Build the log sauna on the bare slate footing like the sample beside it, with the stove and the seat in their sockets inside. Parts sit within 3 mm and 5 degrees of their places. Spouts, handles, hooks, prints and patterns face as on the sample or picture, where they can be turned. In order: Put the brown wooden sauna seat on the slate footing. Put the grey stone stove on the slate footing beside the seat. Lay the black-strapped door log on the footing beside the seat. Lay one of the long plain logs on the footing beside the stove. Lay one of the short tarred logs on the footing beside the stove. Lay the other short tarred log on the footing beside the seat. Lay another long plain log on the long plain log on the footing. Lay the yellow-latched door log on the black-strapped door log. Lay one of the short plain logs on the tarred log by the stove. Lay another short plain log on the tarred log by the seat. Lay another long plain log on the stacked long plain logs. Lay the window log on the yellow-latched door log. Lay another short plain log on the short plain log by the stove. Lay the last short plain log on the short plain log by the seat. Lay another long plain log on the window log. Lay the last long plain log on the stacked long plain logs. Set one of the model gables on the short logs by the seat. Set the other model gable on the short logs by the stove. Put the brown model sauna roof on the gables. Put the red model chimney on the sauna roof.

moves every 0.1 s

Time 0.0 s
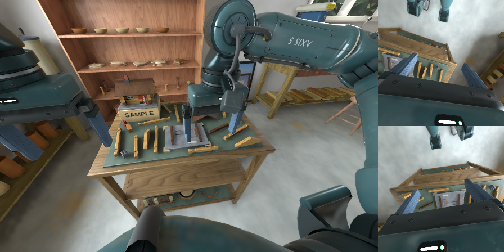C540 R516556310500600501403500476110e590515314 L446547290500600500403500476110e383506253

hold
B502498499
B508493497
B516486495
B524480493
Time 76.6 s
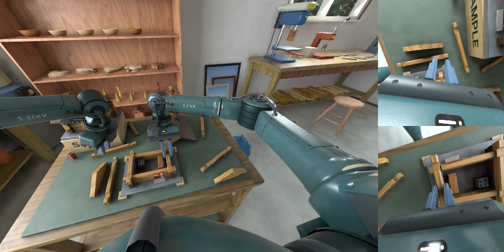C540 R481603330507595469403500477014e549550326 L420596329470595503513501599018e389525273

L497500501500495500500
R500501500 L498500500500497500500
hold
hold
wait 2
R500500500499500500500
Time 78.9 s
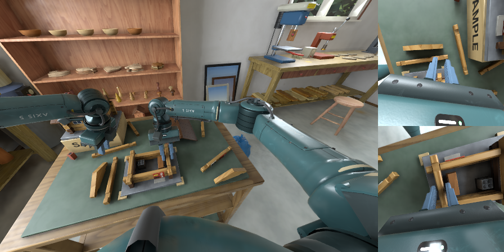C540 R481608330507595468403499478023e548553325 L419595329470595502509501600018e389525273

R499487500501510500500 L501495507500495501500
R500483501502514500504 L501496509500493501505
R503484501502516500500 L502498512500492501500
R508488501502517500500 L502501514500491501500
R516493502502518500500 L502503517500490501500
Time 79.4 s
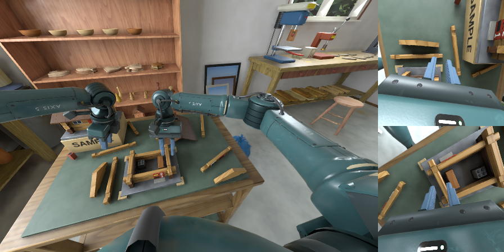C540 R482600331499596471400500504027e555550326 L420594335469595498496501600023e394525278

R525497504503518500500e536494499 L502505519500489501500
R533500504503518500500 L503508520500489501500
R539500504502517499500 L503511520501490501500
R541501504501517499500 L503514519501490501500
R541501505502517499500 L503516518500490501500
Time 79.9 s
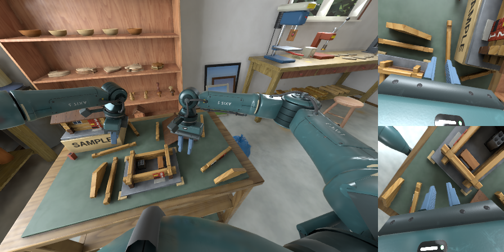C540 R498600333491597477406499534027e577548323 L421598344468594492477501597023e404530287

R542502505502517499500 L503519516500490501500
R541503505502517499500 L502519514500491501500
R541507504502517498500 L501518510500493501500
R540511505502517498500 L501516507500495501500
R535516504501516498500 L501512504501497501500
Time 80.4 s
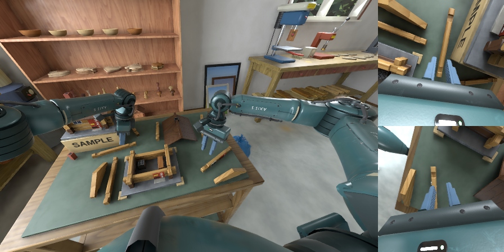C540 R523603335486598486425499566027e599548313 L422609352468594485460501592023e415539293

R530519503501515498500 L500510503501498500500
R521517502501511498500 L500508502
R513515501501507499500 L500505501
R506510501
R501506500500501500500
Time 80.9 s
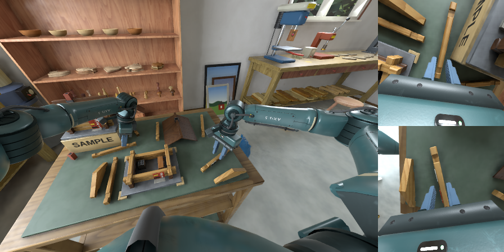C540 R534612336486598490438499578027e607550306 L422613353468594485459500591023e416541293

hold
L500500500
hold
hold
L500503501
L499506501
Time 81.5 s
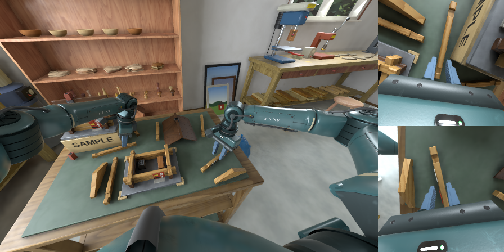C540 R533612336486599490438499578027e607550307 L422614353468594485459500591023e416541293

L499510500499500500500
L500511500
L500511501
L500509501
L500506500
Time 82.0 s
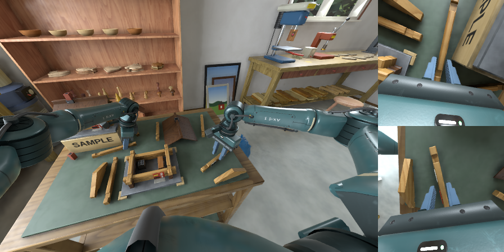C540 R533612336486599490438499578027e607550307 L422619353468594484459501591023e418545294

L500503500
hold
hold
L500500500500500500487
hold
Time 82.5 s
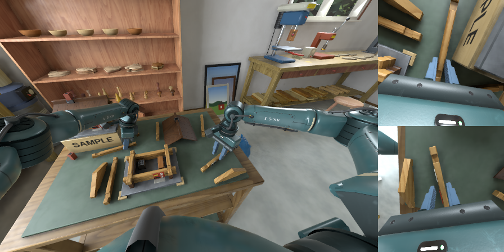C540 R533612336486599490438499578027e607550307 L422619353468594485459501591015e418545294

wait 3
L500500500500500500495
hold
hold
L504497499
L509493497500501500500
L516485495500502500500
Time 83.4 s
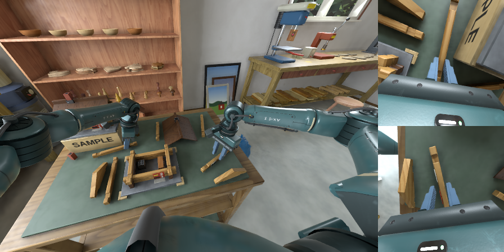C540 R533612336486599490438499578027e607550307 L424618353468594485459501591014e418544294

L522479493500503500500
L529474491500503500500
L534472489500503500500
L536475488500504500500
L537480488499504500500
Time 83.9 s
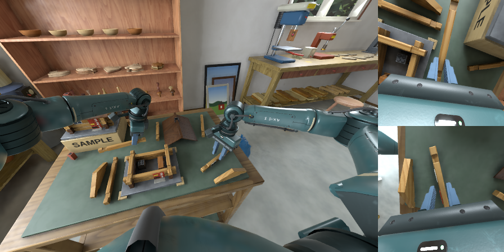C540 R533612336486599490438499578027e607550307 L438606348467594488464500593014e419535294

L537487489499503500500
L537493489500503500500
L537497488500504500500
L535499489500504500500
L531501491500503500500
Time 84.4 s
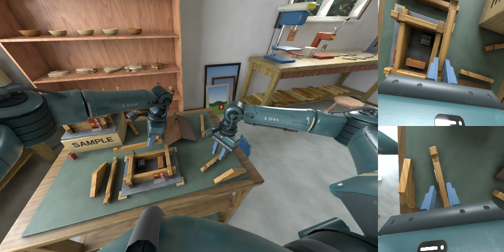C540 R533612336486599490438499578027e607550307 L461600342466594490472500596014e428533297

L525502492500503500500
L518503494
L511504497500502500500
L504504499
L501503500
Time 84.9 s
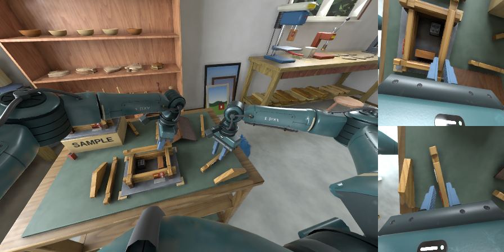C540 R533612336486599490438499578027e607550307 L469602339465593491476500597014e433534298

hold
hold
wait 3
R500503500
R500506501 L499501500
R499510501 L499502501
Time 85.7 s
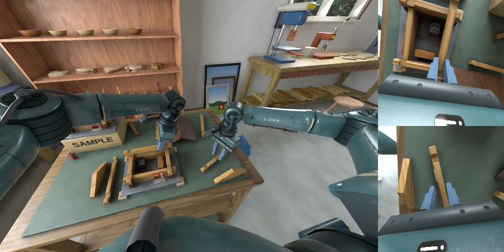C540 R533613337486599490438499578027e607551307 L469603339466593491476500597014e433534298

R499512500 L499504501500500499500
R500511499 L500506500
R500508500 L500507500
R500506500 L500506500
R500503500500500500483 L500505500
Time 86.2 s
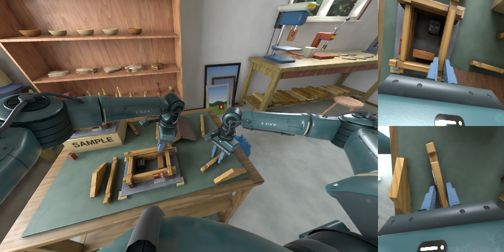C540 R533619337486599490438499578027e606553307 L469606339466594491476500597014e432536298

R500501500 L500504500
L500503500500500500510
L500502500500500500509
hold
hold
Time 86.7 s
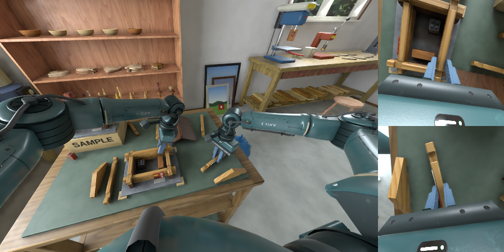C540 R533619337486599490438499578014e606553307 L469607339466594491476500597023e433536298

R500500500500500500495
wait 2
R500498500500501500500 L500497500500501500500
R499494500500502500500e500494501 L500494500500503499500
R495488499500504500500 L499490501500505497500
R490483497500505499500 L497487502501507496500
R481480494500506499500 L495484502501509496500
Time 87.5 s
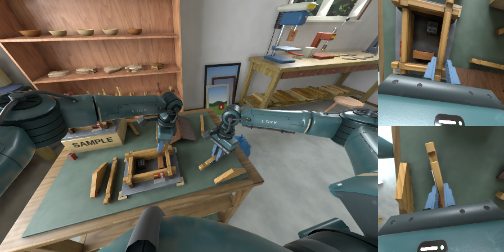C540 R531614336486599491442499582014e605551308 L468603340469595494483500599023e429534297

R472477491500506500500 L493481503500510495500
R463476488500507500500 L488481504500511494500
R458478486500507500500 L484482504500511494500
R455482485500506500500 L480486505500511494500
R455486485500506500500 L478489506500512494500
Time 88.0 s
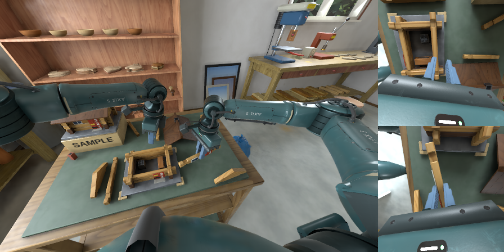C540 R510602329485599493453500588014e592549317 L461594342479598500504501600023e418529293

R455493486500507500500e463497517 L476493506499512495500
R455497486500507501500e459496515 L475497506499512495500
R455499485500507500500e458499513 L475501506499511494500e479500489
R455500484500507500500 L475503505499511494500e481502490
R455500485500506500500 L477505505499511495500
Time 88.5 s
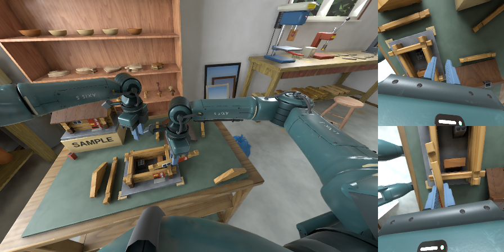C540 R485600321485599495465500594014e568548325 L448592345490600502527501596023e406529287

R456500486500506501500 L481507504498510495500
R462501487500506501500 L484507504498509496500
R469502489500506500500 L487506503499508497500
R478503493501505500500 L491506502499506498500
R487504496 L494504502499504498500
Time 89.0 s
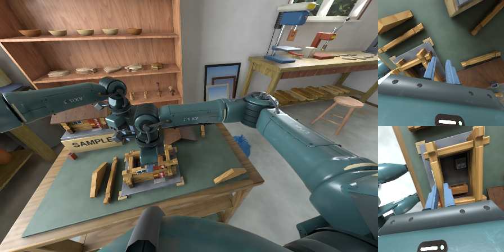C540 R466601315485599497476499597014e549548326 L440596347498600500542501591023e401533285

R495503498 L497502501
R499502499
hold
hold
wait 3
R500502500499501500500
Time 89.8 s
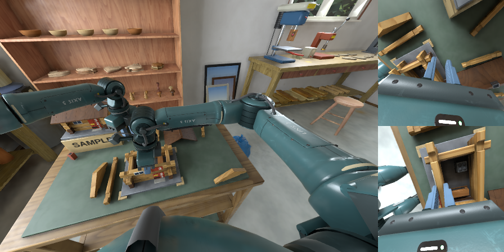C540 R465602314484599497476499597014e548549326 L439596347499600499543501590023e400533285

R500504501
R500505501
R500506500
R500507500
R500506500
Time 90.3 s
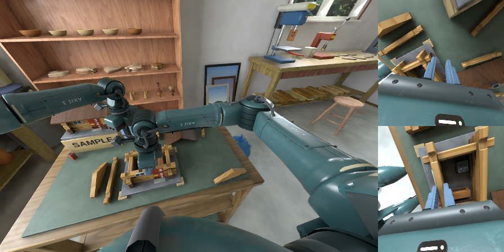C540 R465605315484599496477500597014e548551325 L439596347499600499543501590023e400533285

R500504500
R500503500500500500510
R500502500500500500509
hold
hold
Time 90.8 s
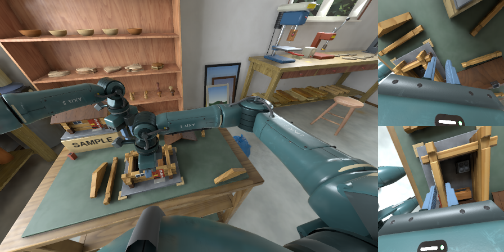C540 R465607315484599496477500597023e548551325 L439596347499600499543501590023e400533285

hold
hold
R500497500500502500500 L498497503501502502500
R500493500500504500500 L496494508502504504500
R502488501500506501500 L493494515504506507500
R504485502500508502500 L490497521506508510504
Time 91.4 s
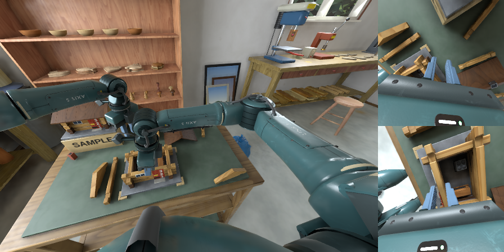C540 R465603315483599498484500599023e548550326 L436594352491600504550501587024e403532286

R508481503500510502500 L488498527507509512500
R512479503500511502500 L486500532508510512500
R517480505500512502500 L486503534509511512500
R522481507500513503500 L486507534509511512500
R527487508500512503500 L486513534510510511500
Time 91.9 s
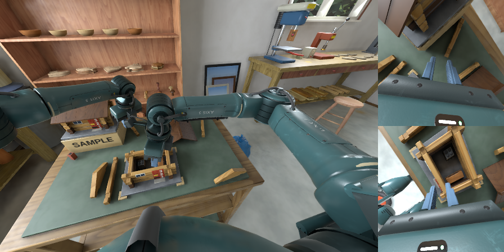C540 R473593317479598502504499600023e559546326 L429596368473594520564501577027e411532291

R531494509500512502500 L486519534510510511500
R530501509500512502500 L488524530510510510500
R527505508500511502500 L491527525510510508500
R523506506500510502500 L494525517508507506500
R519507505500509501500 L497521510505504504500
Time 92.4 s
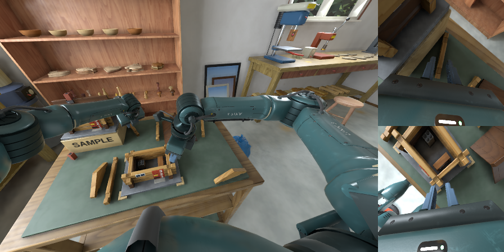C540 R490593322475596508528500596023e577547323 L423609383463583542576501564027e417541294

R514506504500507501500 L499514505
R509504503501504501500 L499509501
R504502501500502500500
R501501500
hold
hold
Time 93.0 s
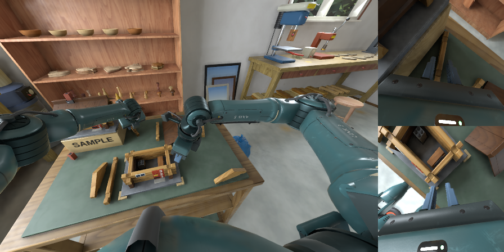C540 R493595323474596509533500594023e582548322 L423612384463582543577501564027e418544294

L500503501
L499507501501500500500
L500510501
L500511501
L500511500
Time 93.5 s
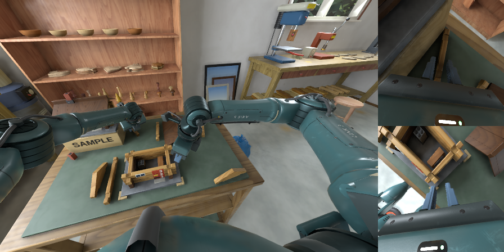C540 R493595323475596509533500594023e582548322 L423617384463582544577501564027e419546294

L500510500
L500506500
L500503500
L500501500
hold
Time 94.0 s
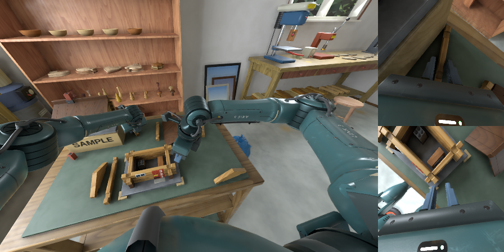C540 R493595323474596509533500594023e582548322 L423619384463582544577501564027e420548294

L500500500500500499483
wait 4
L500500500500500500495
hold
hold
L500497500
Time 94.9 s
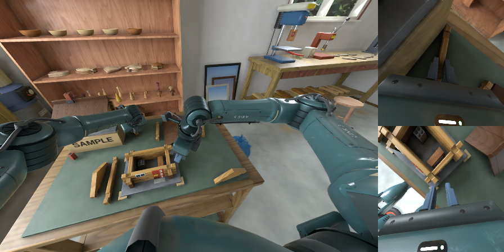C540 R493595323474596509533500594023e582548322 L423619384463582544577500564014e419548294

L500494498
L502488493500502500500
R500500500500500500504 L505483486500504501500
L508479476499505500500
L510477468499506500500e472472486
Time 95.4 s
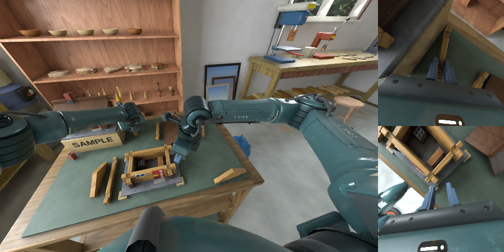C540 R493595323474596509533500594027e582548322 L425612378465582546580501560014e411541291

L512475462500507500500
L513476458499507500500
R498497503501502501500 L513479456499507500500
R495495509501506501500 L514483456499507500500
R489495517501511502500 L514489457499507500500e483486483
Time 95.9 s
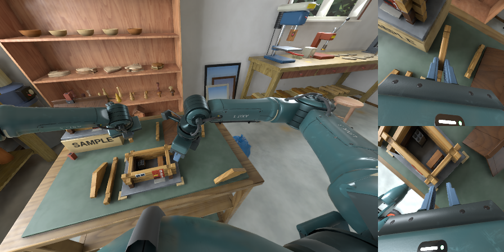C540 R492594324474596511537499593027e581547322 L432600355472582550588501548014e396529281

R485496524501515503500 L514494457499507500500e485488484
R481498531502517503500 L514498456499508500500e486493485
R478499536503518503500 L514500456500508500500e488496487
R477500537503518503500 L513501457500507500500e491496489
R477500538503518503500 L513500458499507500500e492497490
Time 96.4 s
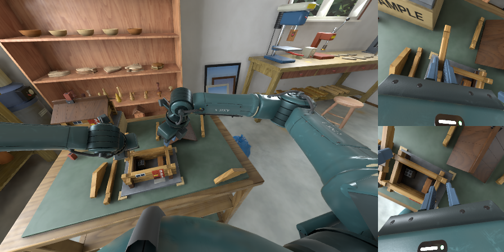C540 R482593342474594523564499577027e570547325 L440598331479582554594501535014e389524273

R478501538503519503500 L512501463499507501500
R478504538503519503500 L510503469500507501500
R478509538503519502500e467499502 L507504479500505500500
R478513538504518502500e466502500 L505505488
R478517538504518502500 L502504494499501500500
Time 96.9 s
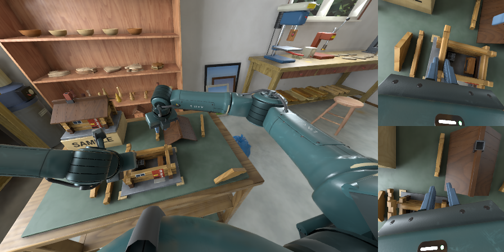C540 R469596363480591536587500549027e553548326 L445599316484582556597501526014e387525271

R479522537504519502500 L501502498
R481525532504518501500 L500501500
R485524527504516501500
R490520518503511501500
R494516510502507500500
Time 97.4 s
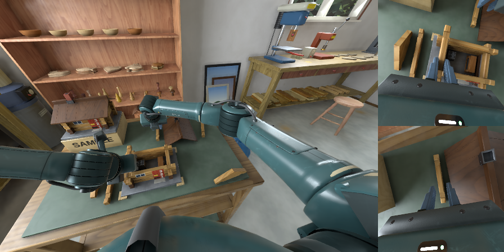C540 R460608379491589546598500521027e533554322 L445600316484582555597502525014e387526271

R498511505
R499507501501501500500
R500503500
hold
hold
hold
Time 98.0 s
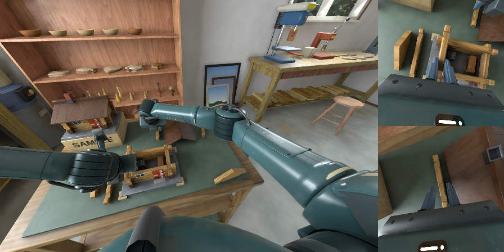C540 R460611380492588547599499517027e531555321 L445600316484582555597502525014e387526271

hold
R500503500 L500501501
R500506500 L501501501500500499500
R500509499 L501502501
R500511499499500501500 L501503501
R500511500 L501505501
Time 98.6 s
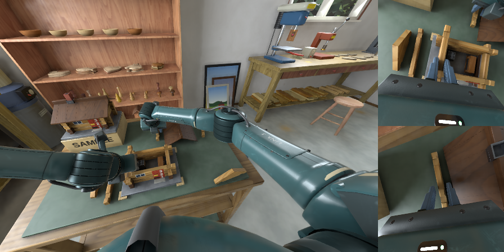C540 R460615380492588547599500517027e531557320 L445601316485582555597501525014e387526271

R500509500500500500500 L500507500
R499506500 L500507500
R499503500500500500482 L500505500
R500501500 L500504500
L499503500500500500510
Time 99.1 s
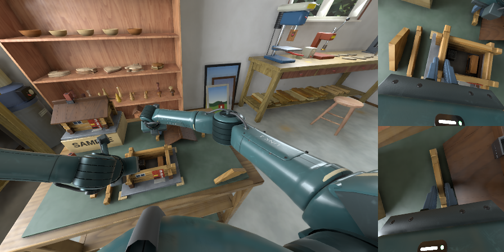C540 R460618380492588547599500517016e530559320 L445604316485582555597501525014e387529272

L500501500500500500509
R500501500 L500500500
hold
hold
hold
R500498500 L500497500
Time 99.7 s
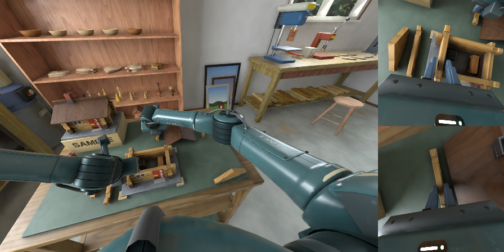C540 R460618380492588547599500517014e530559320 L445604316485582555597501525023e387529272

R501494499500499500500 L499493500
R502486496 L497488500
R504480491500499500500 L495486500500500500504e495489491
R508476483 L493486500e493489489
R511474475500499500500 L490488500498500499500e491491485
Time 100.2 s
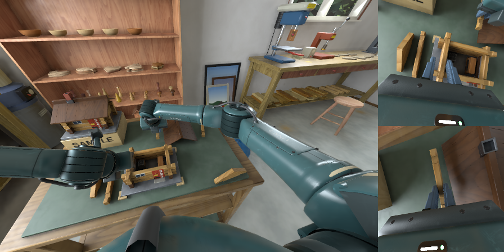C540 R462608374491588547598500519014e536555323 L443597316486582555597500525027e385525268

R513473468 L487492499496500499500e489494483
R516475461499499500500 L484496499495500499500e488496482
R517479459 L482501499493500498500e489496482
R518485459499499499500 L481505498490500497500e492498484
R518492459 L482509497488499497500e493503488
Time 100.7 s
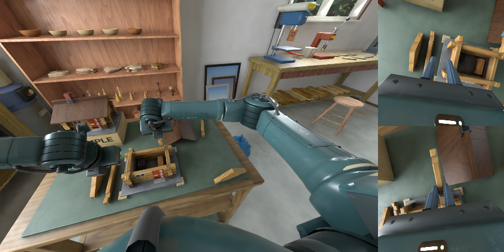C540 R471597353490588546598500521014e550550326 L433597315489590543597500525027e379522258

R518497458499499500500 L482513497487499497500e494504491
R518500458 L483518497487500497500
R517501460500499500500 L486519497489500497500
R515502464500499499500e507500500 L489520497490499497500
R512503470499499499500 L491520498492499498500
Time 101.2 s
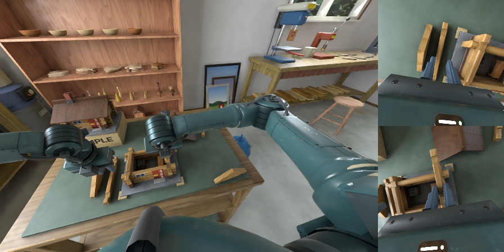C540 R480597331489588546597500523014e558550326 L426607314494597522597500526027e377526256

R508504479 L494517499494500499500
R505505488 L496514499496500499500
R502504494 L498510499
R501503498 L500506500
hold
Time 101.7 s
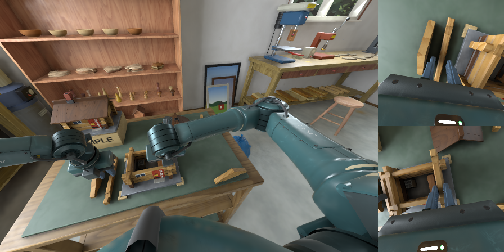C540 R482599326489588546597499523014e558552326 L424613313495598517597500526027e377529258

L500500500
hold
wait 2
R499501501 L501503501
R499503501500499500500 L501507501
R499506500 L501510500
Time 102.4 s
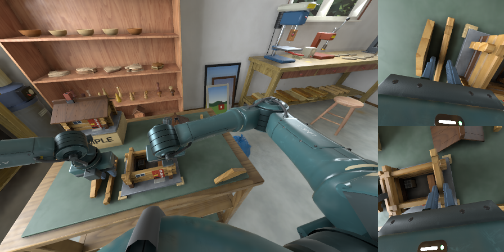C540 R482600327489588545597499524014e558552326 L424615314495598517597500526027e377530258

R500507500 L500511500499500500500
R500507500 L500510500
R500506500 L500509500
R500505500 L500506500
L500503500
